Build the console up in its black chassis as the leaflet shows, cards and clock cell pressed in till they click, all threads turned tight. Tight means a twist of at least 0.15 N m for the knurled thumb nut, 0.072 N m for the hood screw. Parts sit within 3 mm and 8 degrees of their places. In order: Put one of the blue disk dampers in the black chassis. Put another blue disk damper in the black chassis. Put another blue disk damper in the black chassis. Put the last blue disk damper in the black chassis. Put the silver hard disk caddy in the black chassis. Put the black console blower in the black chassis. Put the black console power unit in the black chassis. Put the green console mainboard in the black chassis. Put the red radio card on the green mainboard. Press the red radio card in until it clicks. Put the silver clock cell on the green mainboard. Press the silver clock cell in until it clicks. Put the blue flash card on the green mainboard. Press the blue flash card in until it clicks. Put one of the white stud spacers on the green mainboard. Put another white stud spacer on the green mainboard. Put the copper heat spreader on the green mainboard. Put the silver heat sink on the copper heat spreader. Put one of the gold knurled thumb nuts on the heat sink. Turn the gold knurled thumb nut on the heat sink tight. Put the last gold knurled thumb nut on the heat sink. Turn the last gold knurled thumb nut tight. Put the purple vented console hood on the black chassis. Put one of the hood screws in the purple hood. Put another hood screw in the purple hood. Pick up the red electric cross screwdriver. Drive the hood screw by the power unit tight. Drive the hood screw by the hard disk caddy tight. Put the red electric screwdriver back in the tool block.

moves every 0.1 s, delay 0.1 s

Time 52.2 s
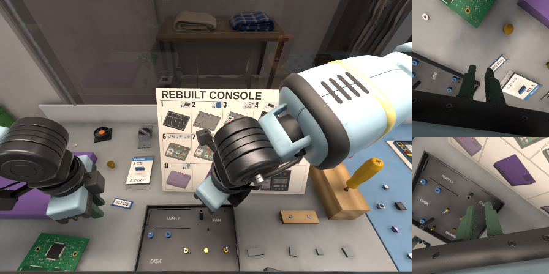C547 R507603296486598512569501573017e584521298 L438606291498600500473499596017e367544266 E500547

R542501518491500490500e521501492
R530501513494500493500e513499494
R516507506496500495500e506503499
R505509503
R501509500
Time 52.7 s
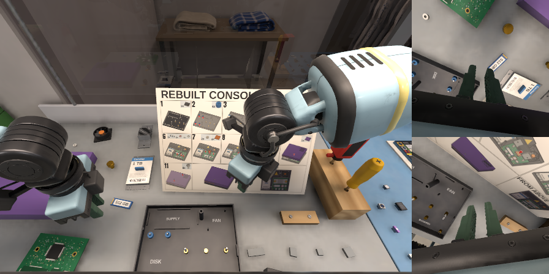C547 R524604303499600499569501573017e596521294 L438606291498600501473499596017e367544266 E500547

hold
R500500500
hold
B500501500
B500505500
B501513500
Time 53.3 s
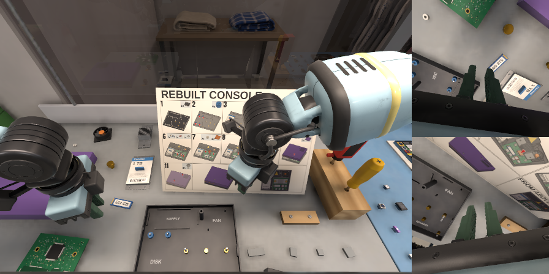C547 R524606303500600499569501573017e595522294 L438606291498600500473499596017e367544266 E500547

B501521500
R497500500 B502526500
B502526500
B501522500
B501515500
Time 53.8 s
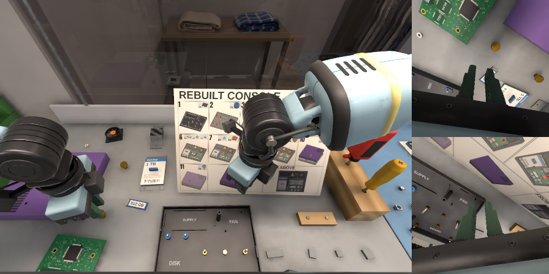C547 R524606303500600499569500573017e597522294 L439606291498600500473499596017e369544266 E500547

hold
hold
hold
hold
hold
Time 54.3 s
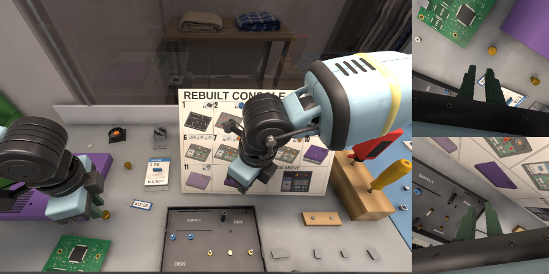C547 R524606303500600499569501573017e595522294 L438606291498600500473499596017e366544266 E500548

hold
hold
hold
L504500507500501500500
L509500516500503500503
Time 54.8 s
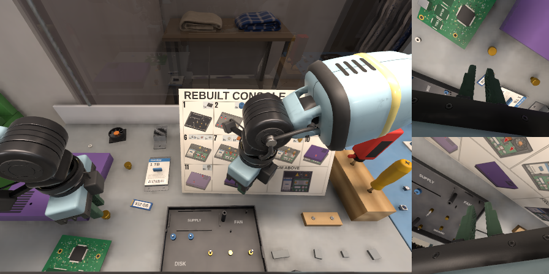C547 R524606303500600499569501573017e595522294 L439606291498600500473499596017e367544266 E500548

L516500529500505500500
L523500540500507500504
L527500546500508500500
L528501549501508500500e533498533
L527502549501508500500e535498531
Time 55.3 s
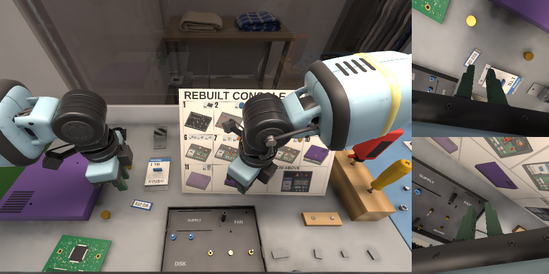C547 R524606303500600499569500573017e595522294 L448606308498600500483500598021e378544280 E500547

L526505547501508500500e534501527
L521518537500506500500e529509521
L515528526501504499503e522514514
L507529513
L502521505501501500500
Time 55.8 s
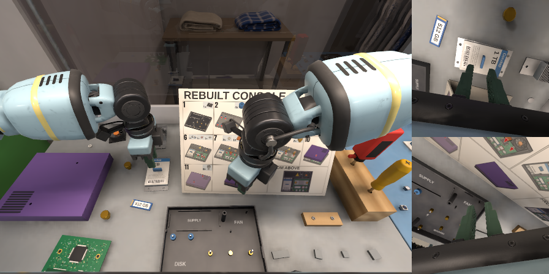C547 R524606303500600499569501573017e595522294 L461615330498600500495500600024e394547292 E500548

L500512501
hold
hold
hold
L499509500
L500517500
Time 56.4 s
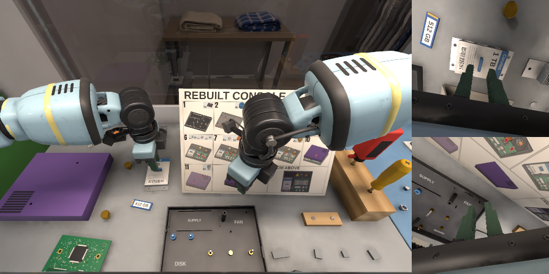C547 R524606303500600499569500573017e595522294 L461619330498600500496499600024e396550293 E500547

L500520499
L500517500
L500511500
hold
hold
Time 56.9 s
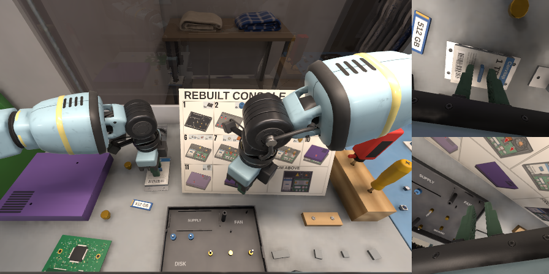C547 R524606303500600499569501573017e595522294 L461627330498600500496500600024e396554293 E500548

L500500500500500500476
hold
hold
hold
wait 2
L500491500
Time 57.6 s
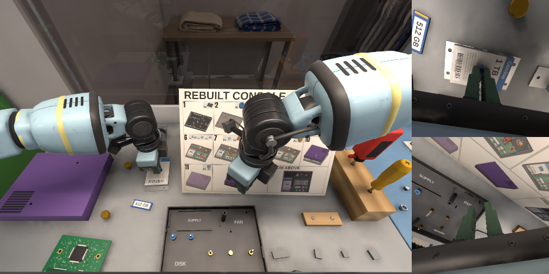C547 R524606303500600499569500573017e595522294 L461627330498600500496500600005e396554293 E500547

L501479498
L505465489e495480499
L509458477
L514466462500501500500
L519481450
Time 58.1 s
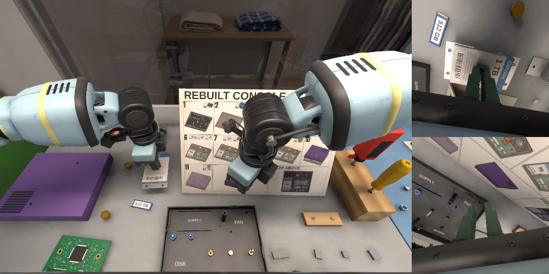C547 R524606303500600499569501573017e595522294 L463614326498600501496499600005e395547293 E500548

L521493444499501500500e505496503
L522498442499501500500e511498506
L522500441499501500500e516501509
L522500442499501500500e522503511
L522500443499501500500e529504513
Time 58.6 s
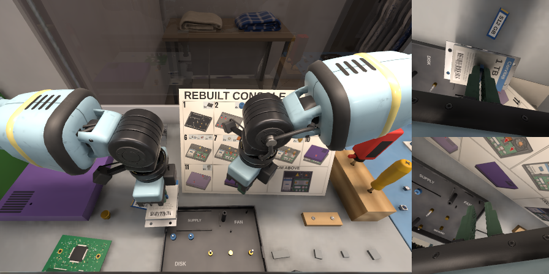C547 R524606303500600499569501573017e595522294 L473609300498600502497498600005e398545295 E500547

L521500445
L518501453499501500500
L513502466
L507512482
L503522493
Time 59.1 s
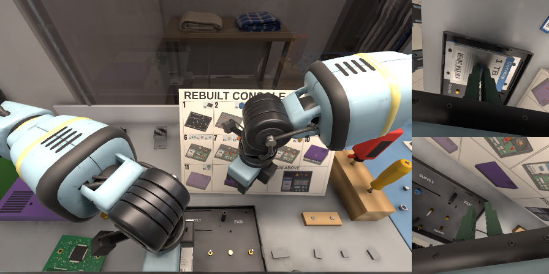C547 R524606303500600499569501573017e595522295 L484610271498600502499498600005e414548301 E500547

L500525499
L500522500
L500513500
hold
hold
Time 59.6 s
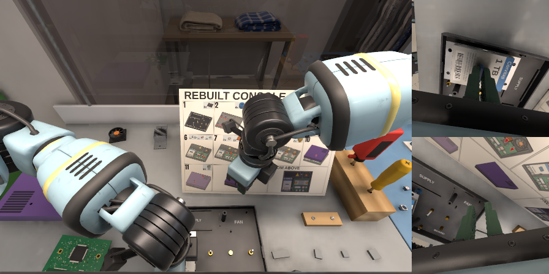C547 R524606303500600499569500573017e595522294 L485621269498600501499499600005e416556301 E500548

hold
L500501500
L500503500500501500500
L500506500
L500507500
hold
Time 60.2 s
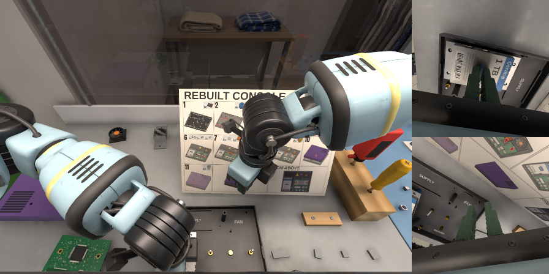C547 R524606303500600499569500573017e595522294 L485623269498600501500499600005e416557301 E500547

hold
hold
L500501500
L500503500500500500510
L500502500500500500508
hold
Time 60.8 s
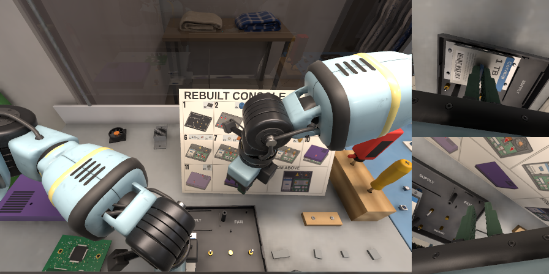C547 R524606303500600499569501573017e595522294 L485624269498600501500499600009e416558301 E500547

hold
R500499500 L500499500
R502492500 L500491500
R507482500 L500481501
R520469500 L498470503500499500500e497476502
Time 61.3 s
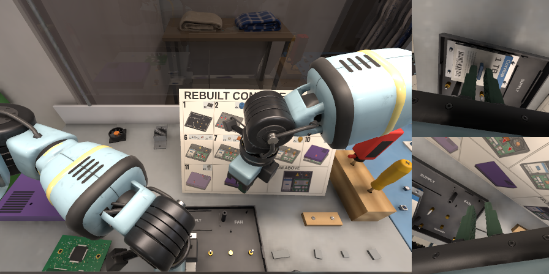C547 R525604303500600499569501573017e596522294 L485621269499600501500499600013e416557301 E500548

R534460500 L495465508500498500506
R547466500 L486474521500497500500
R555479500e548500463 L477489534500494500509
R557491500e547507461 L470498544500492500500
R558498500e544514460 L466499550500492500506
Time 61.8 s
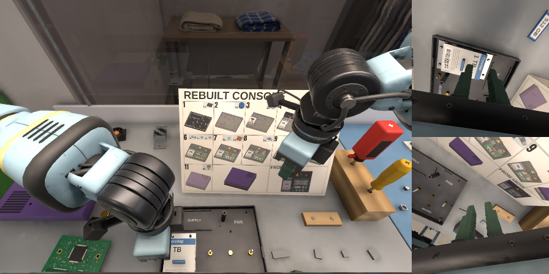C547 R547588303500600500569500573017e615516279 L477609280499600501493499600026e405547298 E500548

R558500500e539516459 L466499552500492500500
R555501500e534518460 L466501550500491501507
R545501500e524516468 L465500551501491501500
R532502501e516511477 L465499552501492500506
R517507501e507508490 L465501551500492500500
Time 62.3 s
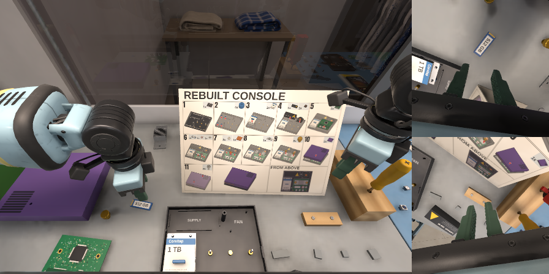C547 R574588303500600499569501573017e635525258 L458609308498600500477499597045e386545287 E500547

R506510501e503504497 L465501551500491500507
R501508500 L466500551501491501500
L466499551501491501506
L466501551501492500500
L465501551501492500507
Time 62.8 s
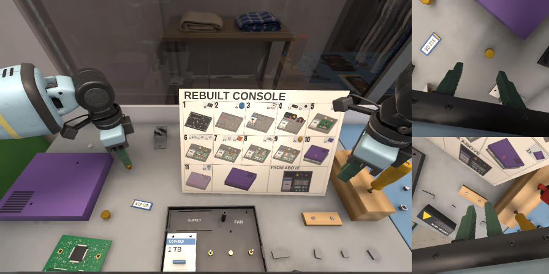C547 R577591304500600499569500573017e637528256 L439609335498600499462500592058e383545284 E500547

L466501551501491501500e513499511
L467500550500491501506e518498514
L469499547501492500500e521501516
L472500544501493500500
L477509535501495501500
